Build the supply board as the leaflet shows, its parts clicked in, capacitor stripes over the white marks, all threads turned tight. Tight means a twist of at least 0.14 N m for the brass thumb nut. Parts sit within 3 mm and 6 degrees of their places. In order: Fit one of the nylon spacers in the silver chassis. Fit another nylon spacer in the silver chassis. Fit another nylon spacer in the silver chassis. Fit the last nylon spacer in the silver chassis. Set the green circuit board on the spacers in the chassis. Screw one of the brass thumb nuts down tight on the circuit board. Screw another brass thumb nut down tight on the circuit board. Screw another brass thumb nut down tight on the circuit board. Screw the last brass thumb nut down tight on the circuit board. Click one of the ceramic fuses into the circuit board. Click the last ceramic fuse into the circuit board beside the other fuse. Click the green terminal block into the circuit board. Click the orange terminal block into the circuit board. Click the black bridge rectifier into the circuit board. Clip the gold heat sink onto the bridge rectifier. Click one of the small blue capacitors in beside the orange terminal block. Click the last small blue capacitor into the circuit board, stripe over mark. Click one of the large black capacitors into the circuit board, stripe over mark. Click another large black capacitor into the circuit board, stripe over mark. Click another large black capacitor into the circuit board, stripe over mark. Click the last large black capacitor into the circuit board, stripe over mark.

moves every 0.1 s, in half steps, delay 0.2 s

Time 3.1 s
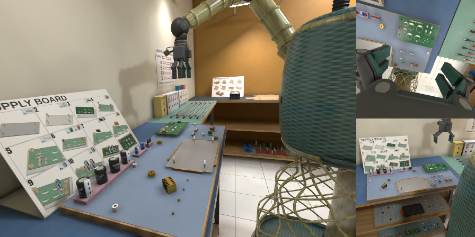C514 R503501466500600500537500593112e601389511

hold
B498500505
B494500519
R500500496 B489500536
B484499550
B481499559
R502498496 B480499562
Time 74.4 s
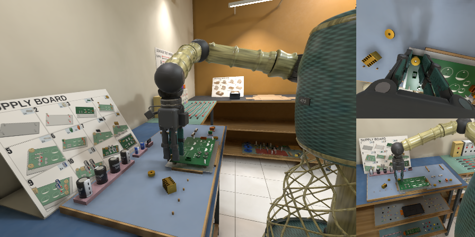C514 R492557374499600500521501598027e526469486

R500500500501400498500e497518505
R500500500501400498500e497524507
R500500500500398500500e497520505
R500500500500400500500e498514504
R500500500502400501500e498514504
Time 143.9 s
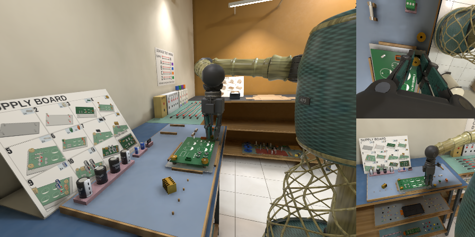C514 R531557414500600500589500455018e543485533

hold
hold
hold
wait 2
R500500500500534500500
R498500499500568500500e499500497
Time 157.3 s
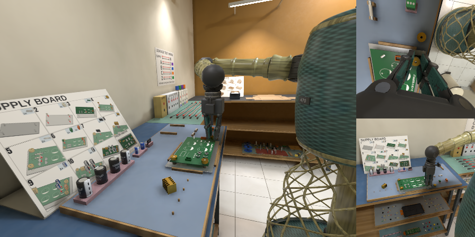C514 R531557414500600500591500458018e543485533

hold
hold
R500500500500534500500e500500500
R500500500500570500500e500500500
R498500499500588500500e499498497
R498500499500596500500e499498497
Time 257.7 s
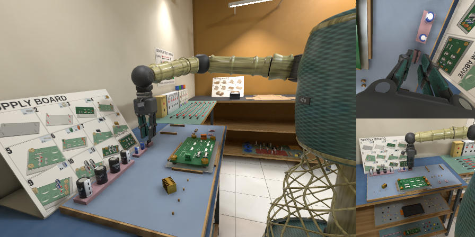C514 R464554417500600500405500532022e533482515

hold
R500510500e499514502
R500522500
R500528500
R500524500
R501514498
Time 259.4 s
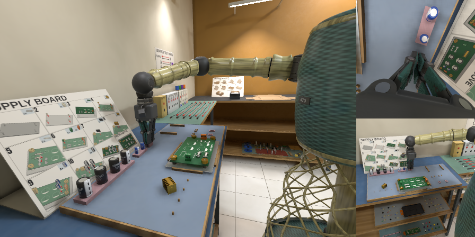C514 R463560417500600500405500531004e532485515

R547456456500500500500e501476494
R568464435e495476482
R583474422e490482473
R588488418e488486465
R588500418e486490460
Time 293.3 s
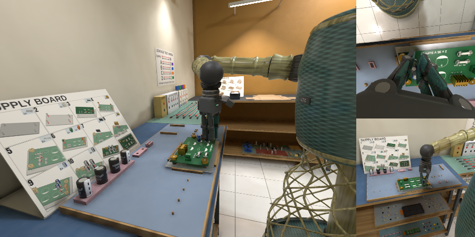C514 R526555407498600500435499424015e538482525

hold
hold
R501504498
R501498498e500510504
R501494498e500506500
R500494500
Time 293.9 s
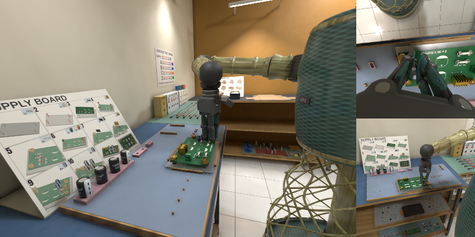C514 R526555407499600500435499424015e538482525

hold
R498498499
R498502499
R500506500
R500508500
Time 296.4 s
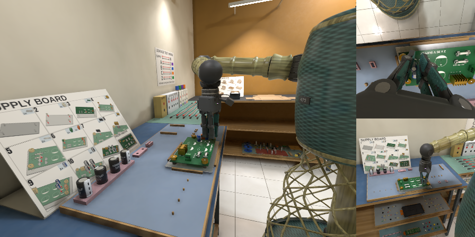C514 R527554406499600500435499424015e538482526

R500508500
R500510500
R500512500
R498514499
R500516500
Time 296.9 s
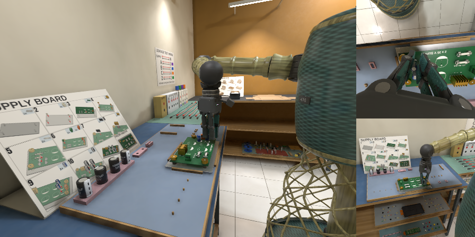C514 R527555407499600500435499424015e538482525

hold
hold
R500512500
R500510500
hold
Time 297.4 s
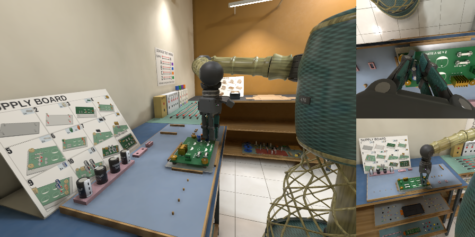C514 R527555406499600500435499424015e538482525

hold
R498506499498504499500
R498504499498508499500
R498506499
R500510500e499512497
R500514500500500500500e499514502
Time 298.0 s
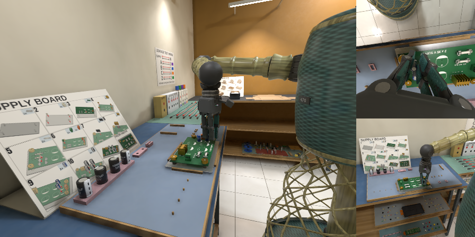C514 R527555406499600499432499427015e538482526

R500516500e499512502
R500518500e499512502
R500518500
hold
hold
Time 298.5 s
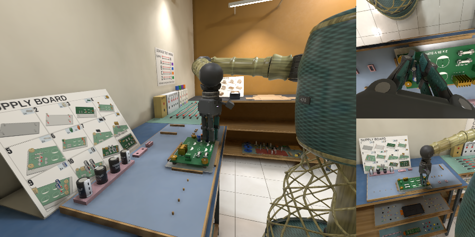C514 R527556406499600500432499427015e538484525

R501506498
R501500498
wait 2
R501500498500500500510
R501500498500500500505
hold
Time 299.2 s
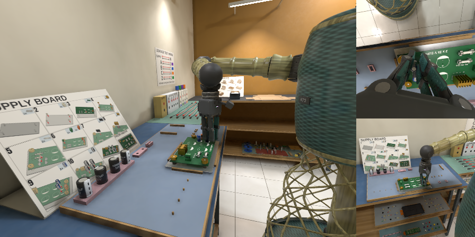C514 R527556406499600500432499427015e538484525

hold
hold
R500500500
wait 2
R498482499
R495464496500502500500e502484501
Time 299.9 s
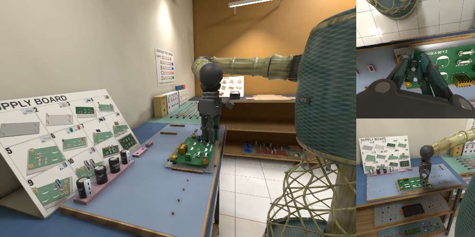C514 R527556406499600500432499427020e538484525

R476454480500510500500e492480479
R454456463501518498522e481478460
R430462447501524498500e473478441
R415470436500528500500e468486432
R409476430499532502500e467486420
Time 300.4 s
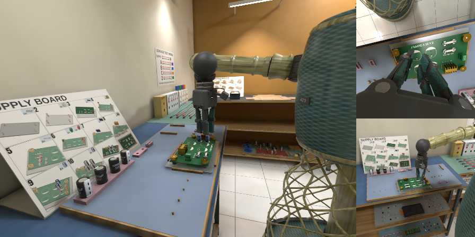C514 R517545399500600500423500436032e535478518

R406482427499534502500e468492418
R406488427499536502500e470498415
R405492429501536503500e473496412
R405494429501538503500e476496407
R405496429499538502500e479500408
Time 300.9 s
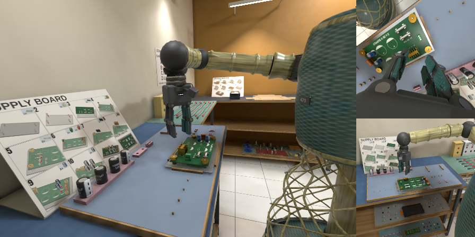C514 R491541379501600500407501464042e526476494

R404500428498538504500e481508405
R404502428498538504500e484508397
R406504427500536504500e489512393
R406508427500534504500e494514387
R408512428498534504500e496520377
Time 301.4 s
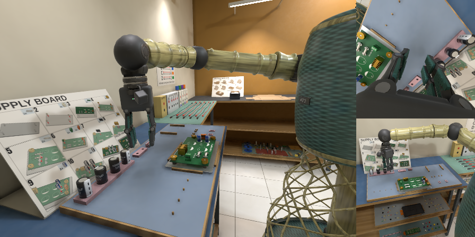C514 R465540360501600500400501499042e521478466

R409516430498532504500e504526371
R416518438500528504500e511530370
R432522448500522504500
R454526463500516504500
R469526477500512504500
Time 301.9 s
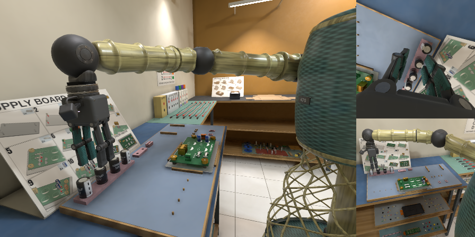C514 R442545342501600500404501526042e524486430

R483520490
R495512497
hold
hold
hold
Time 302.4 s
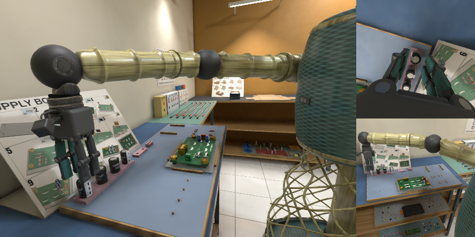C514 R438549339500600500405500531042e526489422

hold
hold
R500512500
R498526499
R499534497
R501530498
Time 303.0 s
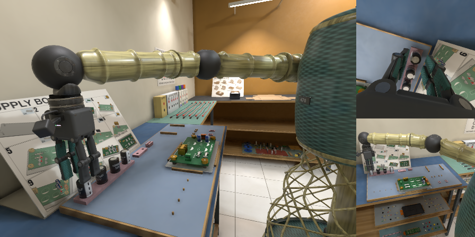C514 R438551339499600500405499531042e526490422

R502518501
R500508500
R500502500
hold
hold
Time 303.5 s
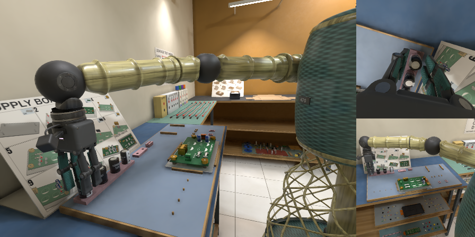C514 R438557339499600499405500531042e526493421

R500498500500500500460
R500500500500500500460
R500500500500500500460
hold
hold
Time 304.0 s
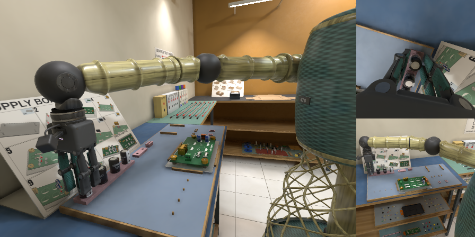C514 R438556339499600500405499531028e526493421

hold
R502480501
R504458502
R518440513e489466537
R539438525e483458578
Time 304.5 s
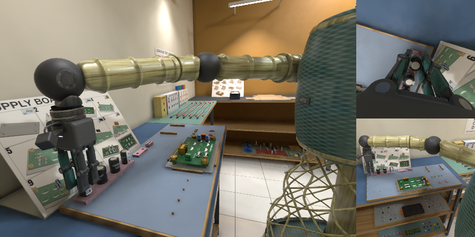C514 R438552339499600500405499531027e525490422

R557448543e478460607
R575464551
R588476557
R598484564500500496500e496472624
R603488568e502480618
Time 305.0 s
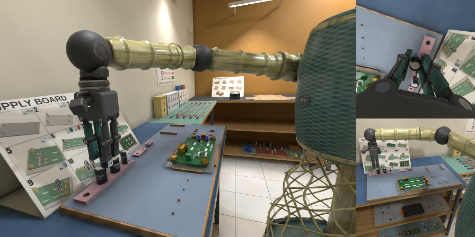C514 R455540350498600500405498531027e521478451

R602494570e508482610
R604498569e512486605
R604500569e516486598
R604500569e519486591
R603502568e522490588
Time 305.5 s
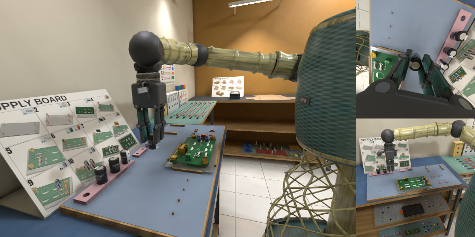C514 R483538369498600499405498531027e524473482

R603506567e524494584
R602510566e525496578
R591520561e523502568
R573530548e517510552
R547540531e509516528
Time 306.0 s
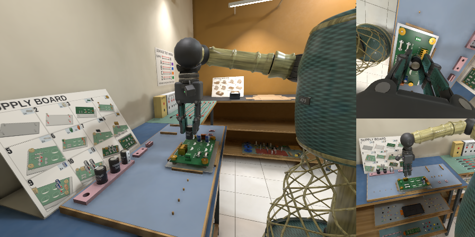C514 R510541387498600499405499531027e531471505

R521544512e499524511
R505536503
R500520500
hold
hold
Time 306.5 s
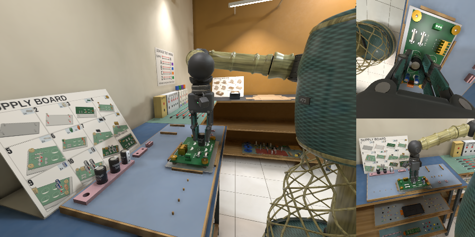C514 R516550391500600500405500531027e531475509

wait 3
R500502500
hold
R501504498
R501506498
R500506500
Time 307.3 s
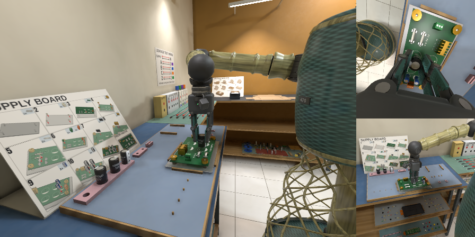C514 R516550391500600500405500531027e531475509

R500506500
R500508500
R500510500
R500512500
R500514500
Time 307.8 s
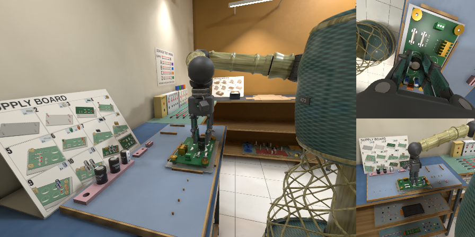C514 R516552391500600500405500531027e531476509

R500514500
hold
R500506500e499510502
R500502500
R500500500
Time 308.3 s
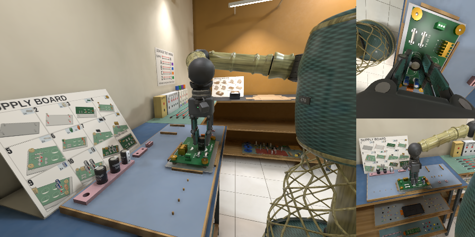C514 R516553391499600500405500531027e531476509

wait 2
R500504500
R500508500
R500510500
R500514500
hold
R500512500
R500502500
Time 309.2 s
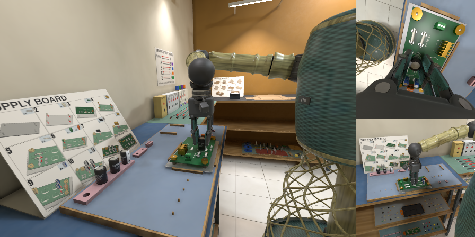C514 R516553391499600499405500531027e531477509

R500496500
R500494500
hold
hold
R500498500
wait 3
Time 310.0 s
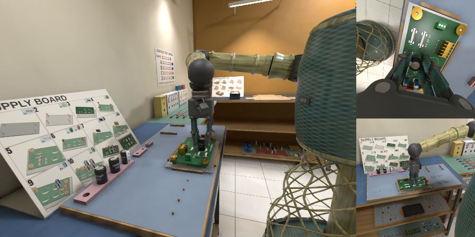C514 R516554391500600499405500531027e531476509

R500500500
hold
hold
hold
R500500500500500500510
R500500500500500500506
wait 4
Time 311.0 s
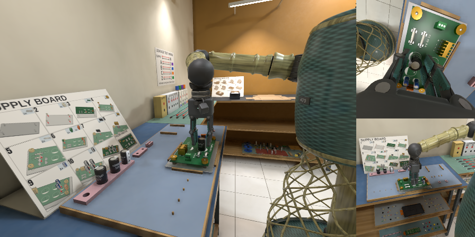C514 R516554391500600499405500531037e531476509

hold
hold
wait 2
R501478498
R499458497500502500500
R492448494500514500500e503474493
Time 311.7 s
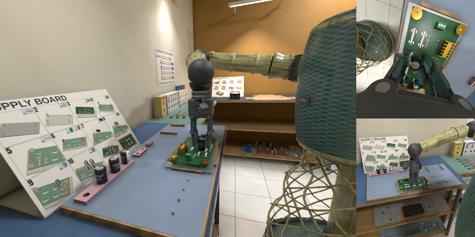C514 R516553391500600499405500531033e531475509

R477450489500530500509e501476489
R452460475500554500500e494476471
R429472462500576500500e487478452
R419480455500590500500e485478442
R417486456500596500500e485480438
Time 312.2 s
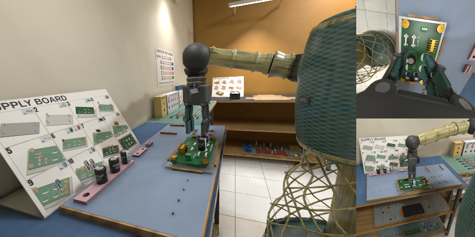C514 R509541387500600499420500560042e530468503

R420492458500598500500e485486438
R422494459501598503500e486488436
R422498459501600503500e487492434
R423500457499600502500e490490433
R422502459499598502500e490492431
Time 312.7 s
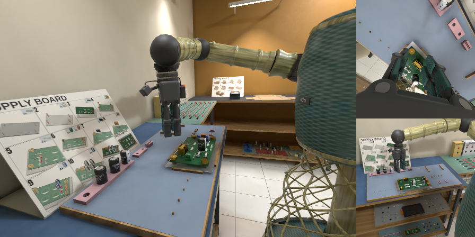C514 R488538376500600500490500599042e527465489

R422504459501600503500e491498430
R425508458501598503500e493502426
R422510459501598503500e495506422
R420512458499598502500e495514418
R419518457500596504500e495522412
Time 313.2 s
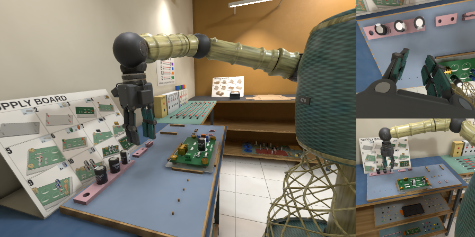C514 R465539363501600500581499558042e524464464

R424524460500586504500e497528412
R435530465501574503500e499536418
R455532474499556502500
R472532484500538504500
R487524494500520504500
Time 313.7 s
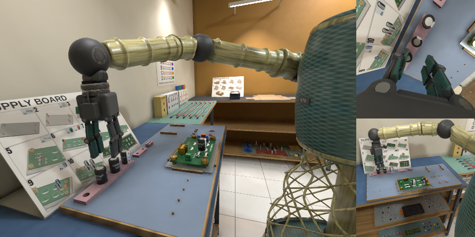C514 R445545353502600500598499482042e523473441

R496512498
R500504500
R500502500500500500500
hold
hold
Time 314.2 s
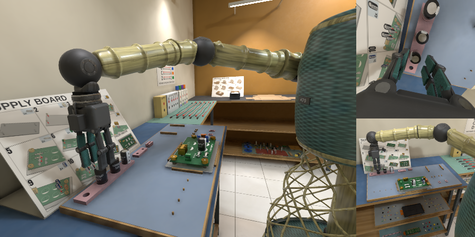C514 R442549352500600500595500469042e523475439

hold
R500512500
R500526500
R501532498
R501528498
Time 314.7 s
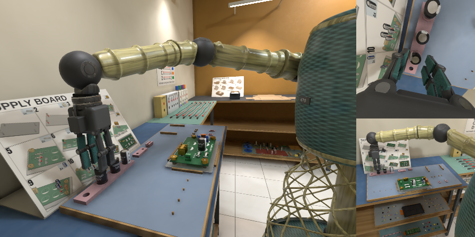C514 R442552352500600500595500469042e523476439

R500520500
R500510500e500510504
Re498508504
hold
hold
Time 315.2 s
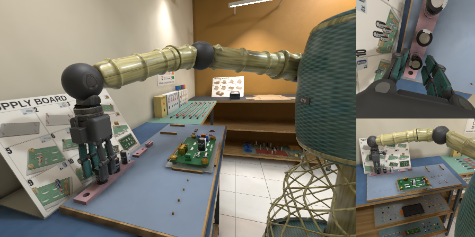C514 R442557351500600500595500469042e523479438

R500500500500500500460
R500500500500500500460
R500498500500500500460
R500498500500500500471
hold
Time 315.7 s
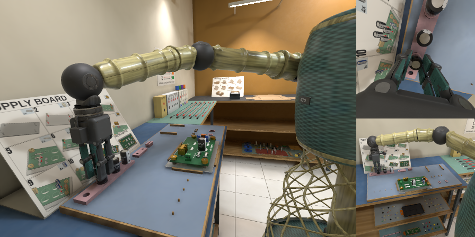C514 R442556352500600500595500469028e523479439

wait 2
R503478499500496500500
R505456503500486500500
R520440514500458500500e503464537
R540438528500428500500e500456564
R559448543500408500500e501454591
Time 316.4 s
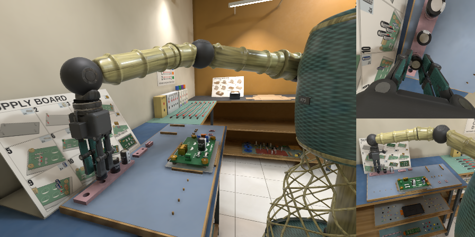C514 R443550352500600500597500478027e523474442

R573466552501398498500e502466603
R576482554502396496500e505482602
R574490553502396496500e506490594
R574494550502394496500e509494588
R575496551502394496500e509502584
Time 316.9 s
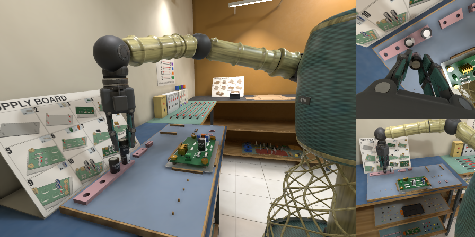C514 R461540364498600500577501563027e524465469

R574498550501394498500e510508582
R573502552501394498500e512510578
R574502553502394496500e515508576
R574502553502394496500e516512574
R577506552501396498500e518516575
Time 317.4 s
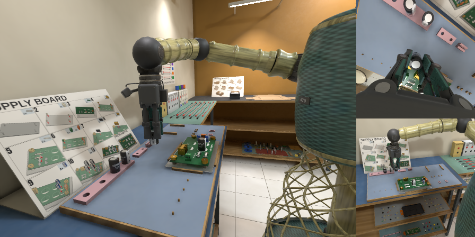C514 R479539377498600499497501600027e527466487

R579512553501398498500e519518571
R572522549501408498500e518522564
R558530541501424498500e514528551
R535538523501450498500e506528529
R515544510501472498500e498526508
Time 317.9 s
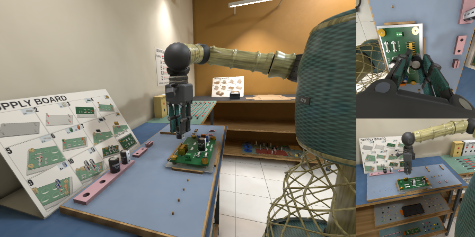C514 R501543393499600499413499549027e532471510

R504532502501488498500e496516498
R500514500e498508499
hold
hold
hold
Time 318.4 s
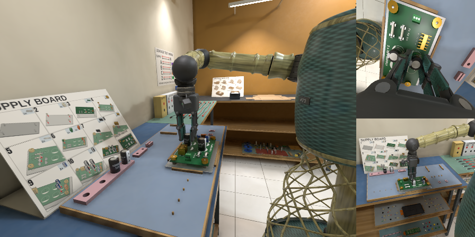C514 R504550395500600499405500532027e532475511

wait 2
R502502501
R502506501502498501500
R500506500
R500506500500500500500
R500506500
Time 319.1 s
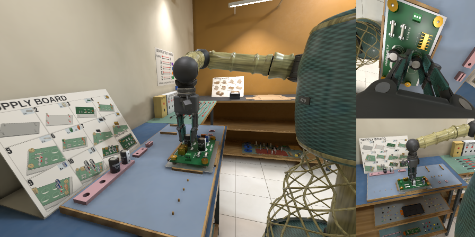C514 R504551395499600500405499531027e532475511

R500508500
R500510500
R501512498
R501516498
R501518498
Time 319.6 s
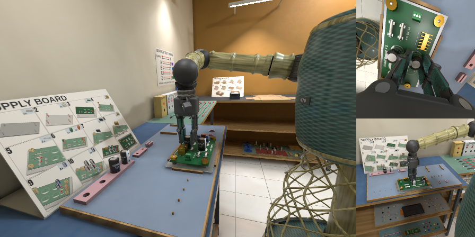C514 R504553395499600500405499531027e532476511

R500516500
hold
R500506500e499510502
R501502498
R501500498
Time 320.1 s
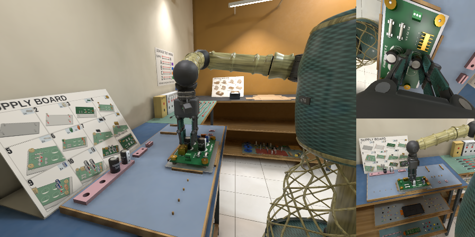C514 R504554395499600500405500531027e532477511

hold
hold
R500500500500500500510
R500500500500500500506
hold
hold
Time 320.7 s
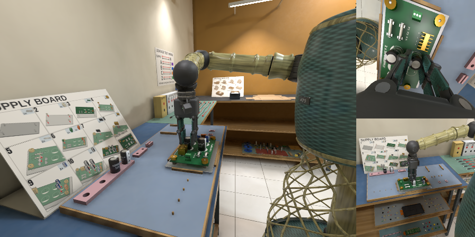C514 R504554395499600500405500531031e532477511

hold
hold
R501482498
R499462497
R492452494500492500500e502482496
R477452487500480500509e497488488
